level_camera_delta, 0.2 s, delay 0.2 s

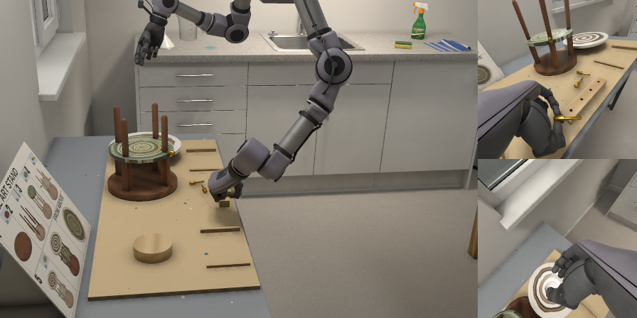R -328 485 2001, -11 65 -75, -44 65 63, 27, tips 16 26 124, 22 68 126, 5 67 125, -11 40 66, -27 38 59. L -13 775 1517, 17 93 33, 96 -9 -25, 3, tips 15 -33 108, 22 -57 109, 5 -44 66, -12 -41 59, -27 -39 53. Base. Camera 1629, 1 39 92, 100 -3 0

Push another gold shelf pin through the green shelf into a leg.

R500500500500500500501t500499500i500500500m500500500r500500500l500500500 L460481495502498500497t501497499i500503498m500500500r500500500l500500500 B500500500
